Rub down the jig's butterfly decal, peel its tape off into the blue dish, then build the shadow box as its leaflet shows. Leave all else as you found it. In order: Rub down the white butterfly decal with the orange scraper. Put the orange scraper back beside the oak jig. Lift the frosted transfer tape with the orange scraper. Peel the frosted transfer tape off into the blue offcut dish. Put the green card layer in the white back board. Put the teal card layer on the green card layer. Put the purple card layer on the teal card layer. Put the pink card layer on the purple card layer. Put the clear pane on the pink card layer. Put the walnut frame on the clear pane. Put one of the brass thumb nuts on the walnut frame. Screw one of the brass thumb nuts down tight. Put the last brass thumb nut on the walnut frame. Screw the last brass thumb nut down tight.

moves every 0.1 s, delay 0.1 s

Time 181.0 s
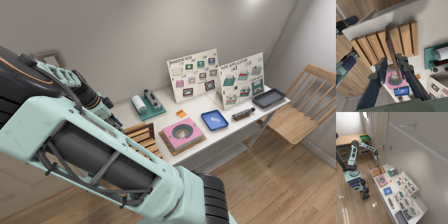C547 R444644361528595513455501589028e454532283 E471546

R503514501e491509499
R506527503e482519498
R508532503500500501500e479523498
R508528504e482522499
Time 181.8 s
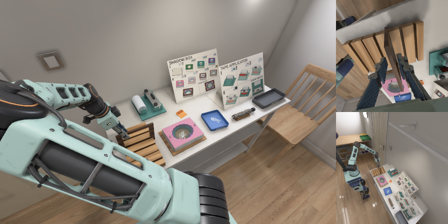C547 R448658362527595513456500590028e445542283 E471546

hold
R500500500500500500500
hold
hold
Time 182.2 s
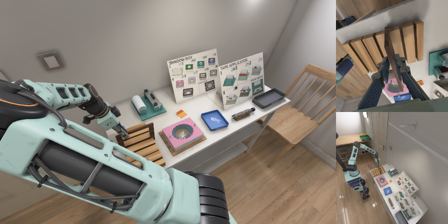C547 R448658363527595513455500589011e445542283 E471546

hold
hold
hold
R500486500e499500491
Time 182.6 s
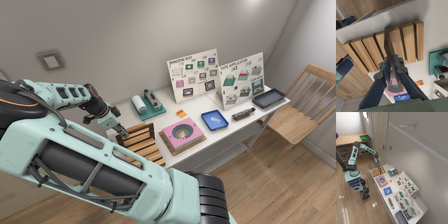C547 R448658362527595513455500589009e445542283 E471546

R501471500499501501500e499499485
R507461500496507504500e508489495
R516457502492513509500e520477512
R528462505488520514500
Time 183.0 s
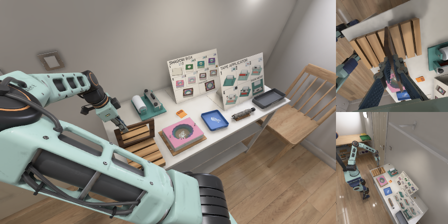C547 R450645363523597508461501592009e447539280 E471546

R536469505484525517500
R539479505483527517500
R540485505483528518500
R539492504484527518500
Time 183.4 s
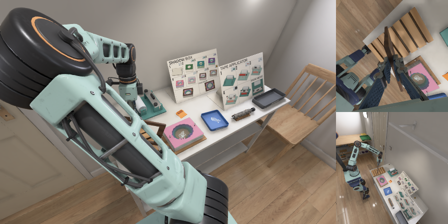C547 R465633365495598481495519598009e460529296 E471546

R540496504485528518500
R540503504485528518500
R539509505486527519500
R540513506487528519500
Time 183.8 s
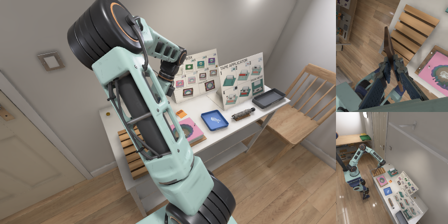C547 R482632367457585469526545586009e476529317 E471546

R540516506488529519500
R539518506489529519500
R539519506490528519500
R539521506490528519500e569526531
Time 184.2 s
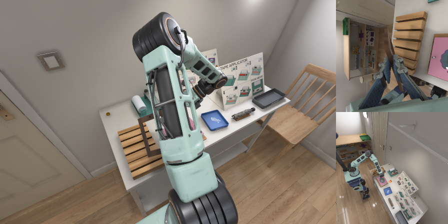C547 R499639370423561482541569559009e496540339 E471546

R538522506490528519500e581521519
R539522505491529519500e585523509
R538523505492529519500e585526500
R536524505492528519500e581530492
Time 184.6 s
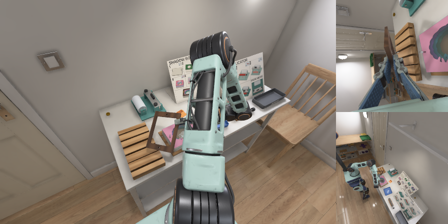C547 R515649372407534512536588531009e529551349 E471546

R537525504493528519500e576535486
R536526504494529519500e572538478
R534528504494529518500e563541475
R532534502494527518500e556548472
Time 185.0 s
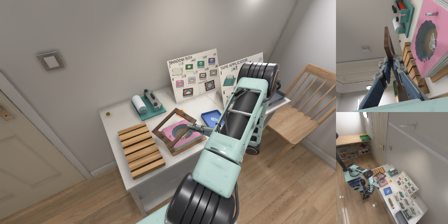C547 R530660375414510550516598509009e563567343 E471546

R529537502494525516500e547549471
R518525501496516510500e526532482
Re508509493
hold
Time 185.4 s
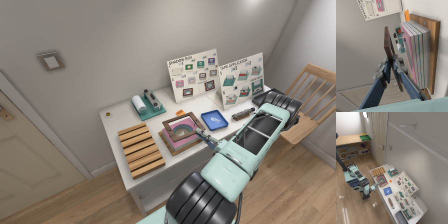C547 R540672376431498573498600500009e582587332 E471546

hold
hold
hold
R500507502501497499500
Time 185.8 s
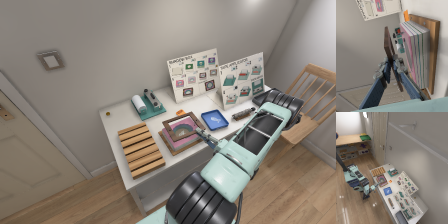C547 R540671376431499572499600500009e583585332 E471546

R501512503501495499500
R500509503
R500503501
hold
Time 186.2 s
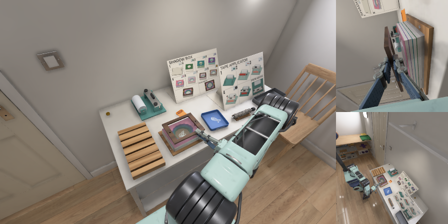C547 R540675377428499569499600501009e582589333 E471546

hold
R501502501500499500500
R501505501500498500500
R501507501
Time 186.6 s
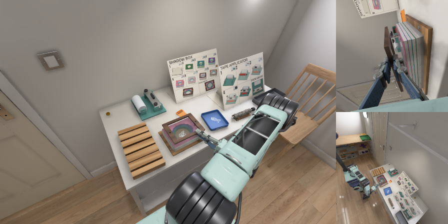C547 R541675377427499569500600500009e582589333 E471546

R500508500
hold
R500502500
hold
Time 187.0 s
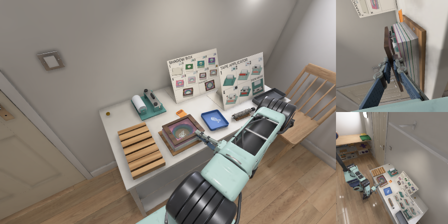C547 R541678377427499568500600501009e582592333 E471546

hold
R500500500498500498500
R500499500495500497500
R500498500494500496500
R501498500494499497510
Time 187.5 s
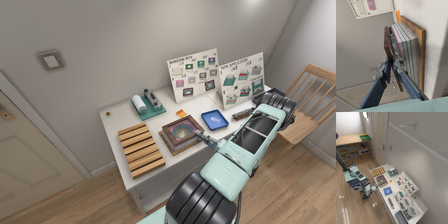C547 R541678377427505568503600496009e581588334 E471546

R500498500496499499505
hold
R500501500500500500500
hold
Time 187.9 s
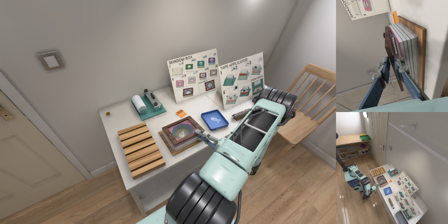C547 R541677377427510567505599491014e579584335 E471546

hold
R503500497
R507500494
R509500492
R509500492
